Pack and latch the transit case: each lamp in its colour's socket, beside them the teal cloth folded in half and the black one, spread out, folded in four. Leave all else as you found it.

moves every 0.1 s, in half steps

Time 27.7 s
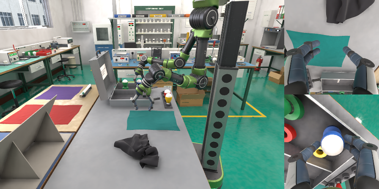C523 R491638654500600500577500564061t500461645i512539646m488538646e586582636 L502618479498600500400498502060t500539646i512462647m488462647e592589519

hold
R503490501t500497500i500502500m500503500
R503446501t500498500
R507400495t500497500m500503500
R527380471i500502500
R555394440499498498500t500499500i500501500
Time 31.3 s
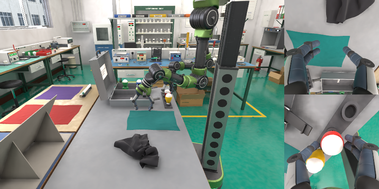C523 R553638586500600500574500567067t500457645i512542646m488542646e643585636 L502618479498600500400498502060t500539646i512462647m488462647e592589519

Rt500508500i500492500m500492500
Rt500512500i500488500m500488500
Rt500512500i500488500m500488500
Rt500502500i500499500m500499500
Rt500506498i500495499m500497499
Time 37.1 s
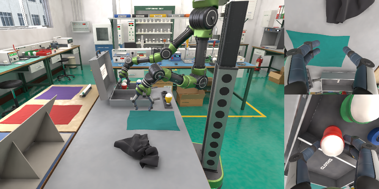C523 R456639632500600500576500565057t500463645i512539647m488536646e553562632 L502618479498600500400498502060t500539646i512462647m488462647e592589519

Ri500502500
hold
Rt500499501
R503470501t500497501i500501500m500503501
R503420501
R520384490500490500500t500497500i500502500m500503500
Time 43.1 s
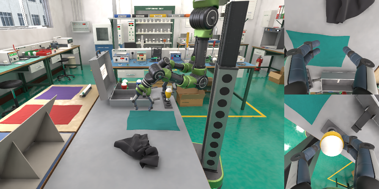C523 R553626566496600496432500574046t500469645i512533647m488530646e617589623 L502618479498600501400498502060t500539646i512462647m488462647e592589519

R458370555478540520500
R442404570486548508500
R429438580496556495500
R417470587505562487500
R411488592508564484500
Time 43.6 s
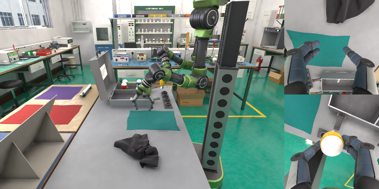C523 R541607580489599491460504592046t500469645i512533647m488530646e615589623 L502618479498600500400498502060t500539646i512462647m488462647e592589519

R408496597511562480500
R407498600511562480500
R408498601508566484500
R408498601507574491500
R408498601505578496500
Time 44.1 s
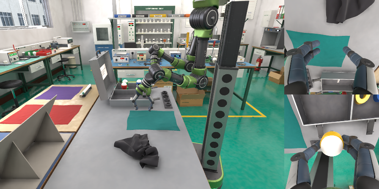C523 R522607599500600499505501600046t500469645i512533647m488530646e601587623 L502618479498600500400498502060t500539646i512462647m488462647e592589519

R409498599502580499500
R410500601503582501500
R409502599501582502500
R414510595503582501500
R420524588501576502500
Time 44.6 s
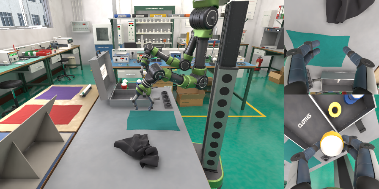C523 R503607619502600499558500582046t500469645i512533647m488530646e592585626 L502618479498600500400498502060t500539646i512462647m488462647e592589519

R435552573503556503500
R450574556
R471564534
R487540516
R498516505501500502500
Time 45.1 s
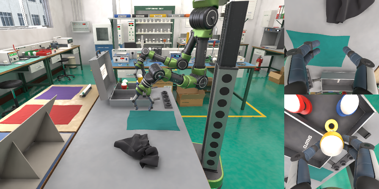C523 R493618630501600500576499565046t500469645i512533647m488530646e589584628 L502618479498600500400498502060t500539646i512462647m488462647e592589519

hold
hold
hold
R494530507
R490558513499500503500
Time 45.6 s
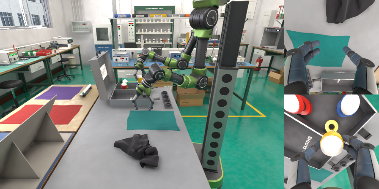C523 R493620630501600500576500565046t500469645i512533647m488530646e589584628 L502618479498600500400498502060t500539646i512462647m488462647e592589519

R488574514
R494568511
R498556505
R501548502
R503544501
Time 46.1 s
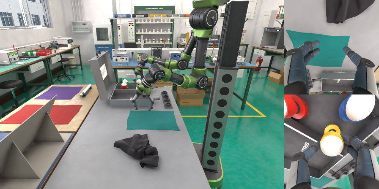C523 R491633632500600499576501565046t500469645i512533647m488530646e590584629 L502618479498600500400498502060t500539646i512462647m488462647e592589519

R502540499
R503528501
hold
hold
R500500500
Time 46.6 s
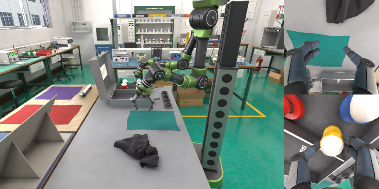C523 R491638632500600499576501565046t500469645i512533647m488530646e590584629 L502618479498600500400498502060t500539646i512462647m488462647e592589519

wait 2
Rt500508499i500492499m500494499
Rt500501500i500499500m500499500
Rt500498500i500501500m500501500
Rt500497500i500503500m500503500
Rt500497500i500504500m500504500
Rt500494500i500506500m500508500
Rm500506500
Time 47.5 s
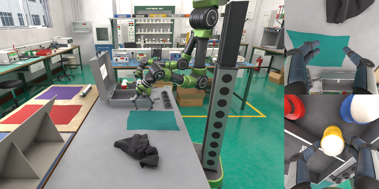C523 R491639632500600499576501565057t500463645i512538647m488536646e590584629 L502618479498600500400498502060t500539646i512462647m488462647e592589519

Ri500502500
hold
hold
R503470501 L508512514500502500500
R503416501 L516536539500506500500
R502380484500492500500 L526560563499510498500
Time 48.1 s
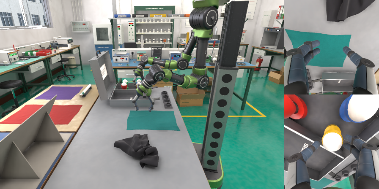C523 R491632632499600499576501565062t500460645i512540647m488538646e590584629 L503621482499600500400499503060t500539646i512462647m488462647e594589520

R503376455500478500500 L534574577499512498500
R503406419500456500500 L537580582499514498500
R501444384500436500500 L537580584499514498500
R499474359500424500500 L529566570500512500500
R500490346499418498500 L520542543
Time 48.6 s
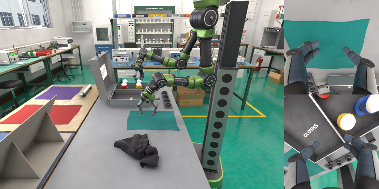C523 R491617613499600500548501588062t500460645i512540647m488538646e584582626 L510636498500600499401500512060t500539646i512462647m488462647e608587524

R501496343500416500500 L510520520
R506500344500414500500
R513508349500414500500 L503500501500500500500
R522514356497414499500 L503498501
R530522370497414499500
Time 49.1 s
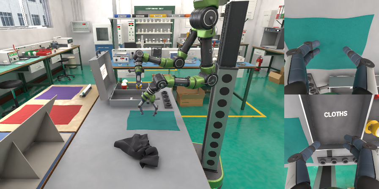C523 R493618582500600500490500600062t500460645i512540647m488538646e576578617 L510638499500600500401500513060t500539646i512462647m488462647e610586524

R537524387497414499500
R542528404498414501500i500499499
R546532418500416500500
R551536426498418505500i500499500
R556540433496424512500
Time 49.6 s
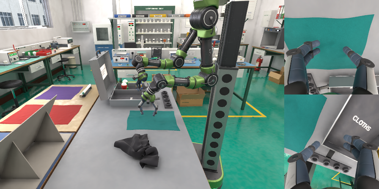C523 R501625563498600499436499577061t500460645i512539646m488538646e572575607 L510638499500600500401500513060t500539646i512462647m488462647e610586524

R562544437495428519500
R568548441495430524500
R571550442496430528500
R572550444496428528500
R560542453499438524500
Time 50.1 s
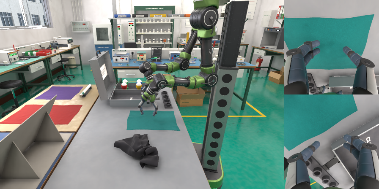C523 R514635551483598492408487537061t500460645i512538647m488538646e582579604 L510638499500600500401500513060t500539646i512462647m488462647e610586524

R540526470500458515500
hold
hold
R503500501
R503500501
hold
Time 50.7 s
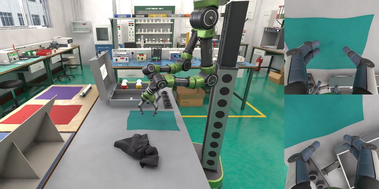C523 R517637548479597490405483525061t500460645i512538647m488538646e585580603 L510638499500600500401500513060t500539646i512462647m488462647e610586524

hold
hold
L503496503
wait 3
B500500501
B501500511
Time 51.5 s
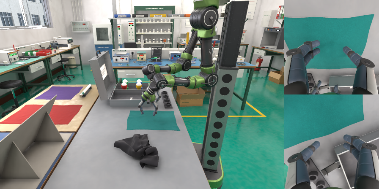C523 R517637548480597490405483525061t500460645i512538647m488538646e585580603 L511638499500600500401500513060t500539646i512462647m488462647e610586524

B502501527
B502501539
L502500499 B502501539
B501501526
hold
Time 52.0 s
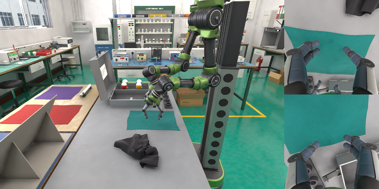C523 R519638536481597488403483514061t500460645i512538647m488538646e580580599 L518638486500600500400500502060t500539646i512462647m488462647e614586523

hold
hold
R507512510501498498500 L492534509 B500500500
R511530516505496494500 L483570511
R511556517514490483500 L483582511
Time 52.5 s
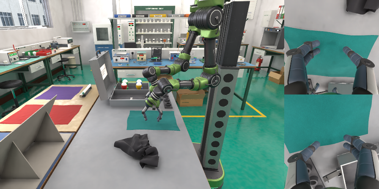C523 R520640538483598489402484513061t500460645i512538647m488538646e580580599 L516644488500600500400500502060t500539646i512462647m488462647e613586522

R506576513521484473500 L490572507
R503582510524480468500 L497554505
R504570505517484474500 L502544501
R506550505 L502532501
R506528505 L502520501
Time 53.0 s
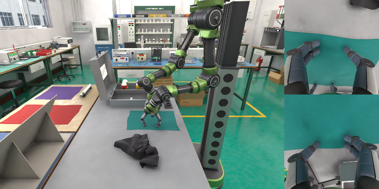C523 R520654539500600500400500502061t500460645i512538647m488538646e569572590 L515655488500600500400500502060t500539646i512462647m488462647e612587521

R505512503
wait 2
Ri500499500m500499500
Rt500502500i500498500m500498500 Lt500498499i500502500m500502500
Rt500506500i500496500m500496500 Lt500496499i500503500m500503500
Rt500514498i500489499m500490499 Lt500489498i500508499m500508499
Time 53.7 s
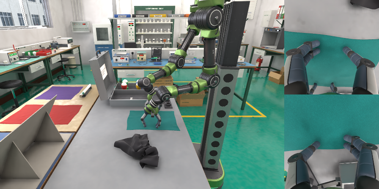C523 R520655539499600500400499501060t500462645i512538646m488538646e568572589 L515655488500600499400500502058t500538645i512462646m488462646e611587521

Rt500524494i500481497m500481497 L502502501t500480496i500516498m500516498
Rt500529491i500474495m500474495 Lt500473491i500524495m500524495
R505502503499498498500t500523492i500476495m500478495 Lt500476492i500524495m500523495
Rt500511497i500485497m500487498 L502498501501502502500t500510504i500498502m500498502
Rt500500502i500496500m500497501
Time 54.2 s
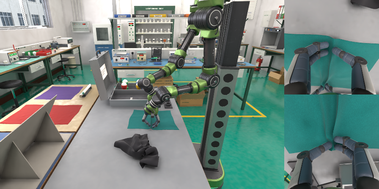C523 R521656539500600500400500501002t500493637i512513642m488512641e568572589 L515655488500600500400500502010t500511639i512484643m488484643e612587521

Rt500491506i500504503m500505503 Lt500515507i500491504m500491504
Rt500482507i500513504m500513504 Lt500505502i500494502m500495502
Rt500486506i500509504m500509504 Lt500500501i500499501m500499501
R501498502500498500500t500490503i500509502m500510503 L502502501t500497499i500502500m500502500
R501500502t500497502i500504502m500505503 L501502502500502500500t500491497i500507498m500507498
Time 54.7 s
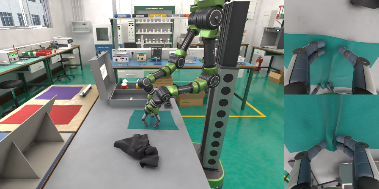C523 R521655539500600500400500500024t500478645i512520645m488519645e568572589 L515655488500600500400500503033t500526645i512476646m488476646e612587521

Rt500501500i500501501m500501501 Lt500482494i500513496m500513496
Rt500505499i500496500m500498500 Lt500478491i500518494m500518494
Rt500512496i500491498m500492498 Lt500479491i500518494m500518494
Rt500519492i500485495m500487495 L502498501t500487495i500513497
R504502501500498500500t500522489i500481493m500482493 L502498501498502501500t500498501i500504500m500504500
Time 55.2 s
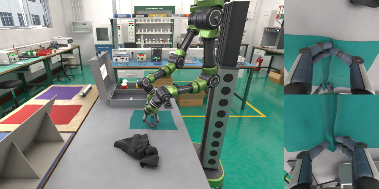C523 R520655539500600500400500500009t500488642i512514644m488513644e568571589 L515655488500600500400500504000t500503637i512493641m488493641e612587521

Rt500517492i500484494m500485494 Lt500500503i500502501m500502501
Rt500512495m500488496 Lt500498501i500504500m500504500
L502500501t500497500m500505499
Rt500515493i500487495m500486495 Lt500488494i500512495m500513495
R501498502500498500500t500516492i500486494m500485494 Lt500486493i500514494m500515494
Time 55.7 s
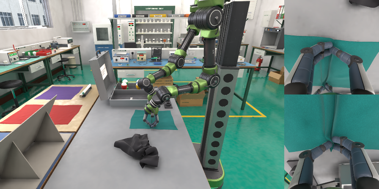C523 R521655539500600500400500499000t500493640i512509643m488509643e568571589 L515655488500600499400500505000t500503639i512494643m488494643e612587521

Ri500485494 L502500501500502500500t500486492m500515493
Rt500517491m500484493 Lt500486492i500514493
Lt500486492i500515493m500514493
Rt500518491i500485493 Lt500486492
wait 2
Rt500518490i500484493m500483492 Lt500485492
hold
Lt500487493i500514493m500512494
L502496499t500499499i500503498m500501499
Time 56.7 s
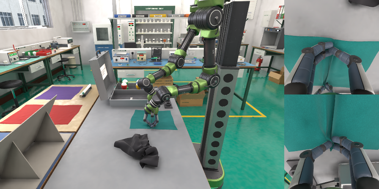C523 R521655539500600500400500498000t500493641i512508644m488509644e568571589 L515655488500600499400500505000t500502639i512495644m488496643e612587521

L502492499t500518505i500485502m500484503
L502488499t500525506i500480503m500476503
L502484501t500529506i500475503m500476503
L502482501i500484501
L503484503t500509500
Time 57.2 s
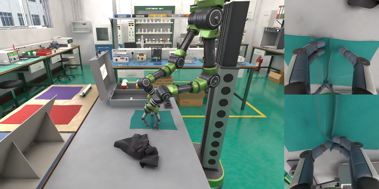C523 R520655539500600500400500498000t500493641i512508644m488509644e568571589 L515653488500600499400500505039t500529646i512473647m488473646e612587521

L502488501t500502500i500497500
hold
hold
hold
hold
L512504507500496500500
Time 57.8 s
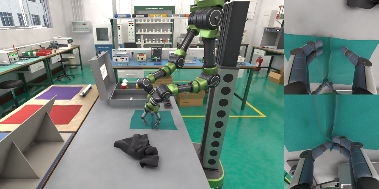C523 R521655539500600500400500498000t500493641i512508644m488509644e568571589 L515651488500600499400500505044t500531646i512470646m488471646e612587521

L522510512500492500500
L522510512
Rt500519490 L515506508
L507510504
L503516503
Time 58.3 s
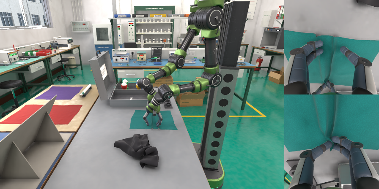C523 R521655539500600500400500498000t500493641i512508644m488509644e568571589 L518653490500600499400500502044t500531646i512470646m488471646e615586522

Ri500483492 L502516501
Rt500519489
hold
Rm500482492
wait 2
Lt500496499i500502500m500502500
L502502501t500488497i500508499m500508499
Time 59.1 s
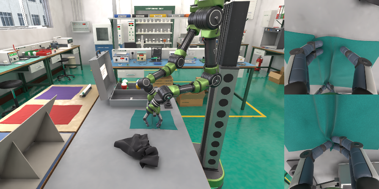C523 R521655539500600500400500498000t500493641i512508644m488509645e567571589 L518655490500600499400500502044t500531646i512470646m488470646e615586522

Lt500478493i500516496m500516496
Lt500472489i500524493m500524493
Lt500477490i500522493m500521493
L502498501501502502500t500509505i500496503m500496503
R502500501 Lt500518510i500490506m500489506
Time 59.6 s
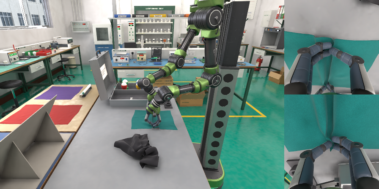C523 R520655539500600500400500498000t500493641i512508644m488509645e568571589 L518655490500600499400500502000t500504637i512491641m488491641e615586522

L502498501t500516510i500491506m500491506
Lt500502502i500499501m500499501
Lt500490496i500506498m500507498
L502502501499502498500t500481492i500514495m500514495
Lt500477488i500518492m500519492
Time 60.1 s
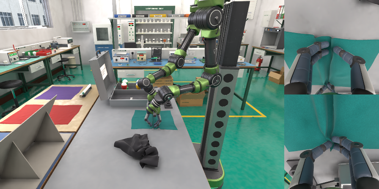C523 R521655539500600500400500498000t500493641i512508644m488509645e568571589 L518655490499600499400499503004t500509642i512488644m488489644e615586522

L501498502500502500500t500481490i500517493m500517493
L502498501t500484492i500514494m500514494
Lt500485492
Lm500514494
Lt500484491i500514494m500515493
hold
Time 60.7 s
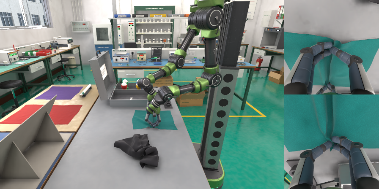C523 R521655539500600500400500498000t500493641i512508644m488509645e568571589 L518655490500600499400500504000t500504640i512493643m488493643e615586522

hold
R502472501494514508500 L501468502500510500500
R502442501490528515500 L501438502500520500500i500514493m500515493
R504416505487542519500 L501414502500528500500
R506402507484546517500 L499404504500532500500
R508392512484552511500 L489394512500538500500t500483490
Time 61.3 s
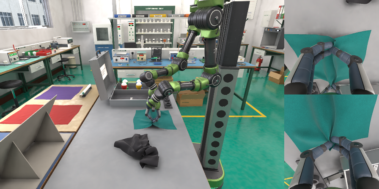C523 R520645539491599495402492517000t500494641i512507644m488508645e577579597 L518644490500600499401500516000t500504640i512494643m488493644e614586523

R508384514483558507500 L472386517500544500500
R508378519485564500500 L457378525499550498500
R509374522486566496500 L445374533499556498500
R504380528489564491500 L432380547499558498500
R499392534492560488500 L423392556500560500500
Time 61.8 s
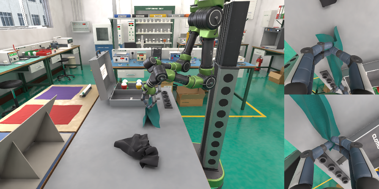C523 R521621543486599490417494556000t500494641i512507644m488508645e585583605 L509621495500600499413500549000t500504640i512494643m488493644e602588517

R496416537497554484500 L409416573502558499500
R494438535503548482500 L396438585502558499500
R491458532507544481500 L388460595502556499500
R484472532509540483500 L389472604500554500500
R479482529511538486500 L392480609500550500500m500516493
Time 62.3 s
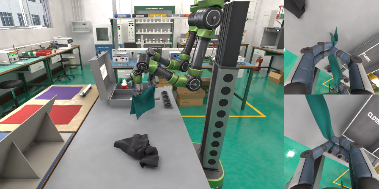C523 R519608549495600495441501581000t500494641i512507644m488508645e582583606 L488608511500600499439501579000t500503640i512494643m488493644e577587511

R475486528509540489500 L396484614500550500500
R471488523507544494500 L401486619502550499500
R467488522503548497500 L406486621502550499500i500514493
R461488518502552499500 L409486625502550501500
R455486517500554500500 L412486628501552502500
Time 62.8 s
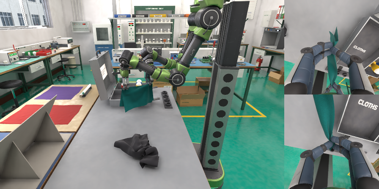C523 R513606554500600500468500595000t500494641i512507644m488508645e580582607 L468606535501600499470501595000t500503640i512494643m488494644e554580515

R450486515500554500500 L418486632501552502500
R448488513498552501500 L427486628501550502500m500516492
R459490510499538502500 L450490594502536501500i500514493
hold
R494496502501508502500 L495496518
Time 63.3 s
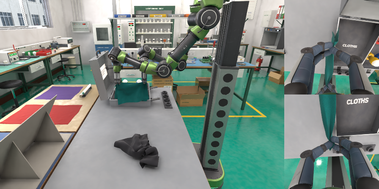C523 R504604556500600500499500600000t500494641i512507644m488508645e577581607 L454604556500600499499501600000t500503640i512494643m488494644e537570524

hold
hold
hold
hold
hold
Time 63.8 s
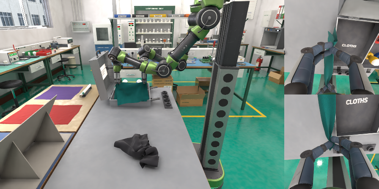C523 R504604556500600500500500600000t500494641i512507644m488508645e577581607 L454604557500600500500500600000t500503640i512494643m488494644e537569524

R501498502 L500500500
hold
hold
L502498499
hold
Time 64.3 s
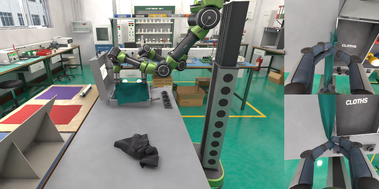C523 R503604556500600500500500600000t500494641i512507644m488508645e577581607 L454604556500600500499500600000t500503640i512494643m488494644e537569524

hold
hold
hold
hold
hold
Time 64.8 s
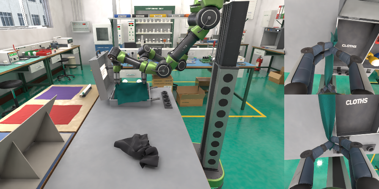C523 R503604556500600500500500600000t500494641i512507644m488508645e577581607 L454604556500600500499500600000t500503640i512494643m488494644e537569524

R498538513 L498538513
R494576529 L494574531
R494600556 L494600556
R496598578 L495598576
R501590596 L498588592
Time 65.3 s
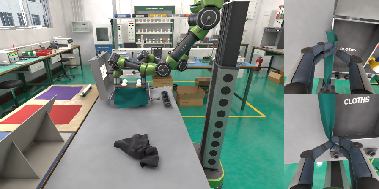C523 R502617563500600500500500600000t500494641i512507644m488508645e580583611 L452617563500600500499500600000t500503640i512494643m488494644e537569527

R501582604 L503582601
R503578603 L504576605
R503574601 L503574603
R503570595 L503570595
R501566589 L503564589501500504500
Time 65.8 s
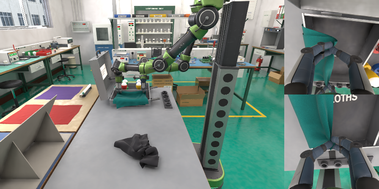C523 R502633584500600500500500600000t500494641i512507644m488508645e587586618 L452634584500600499500501600000t500503640i512494643m488494644e532563536

R502562585 L504560584503498512500
R503560582 L505558582506494521500
R503560582 L507558579509492531500
R502556579 L507556575511490536500
R502540556 L508540554508492529500
